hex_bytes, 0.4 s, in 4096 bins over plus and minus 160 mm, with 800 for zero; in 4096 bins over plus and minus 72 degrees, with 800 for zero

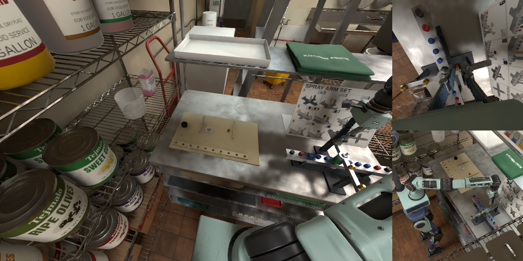R 650 520 410, -1 100 1, 28 0 96, 16. Base. Camera 678, 0 75 66, 100 0 0

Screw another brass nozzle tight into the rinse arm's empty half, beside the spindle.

74B7EF7EE8037F57CAFFF800800800
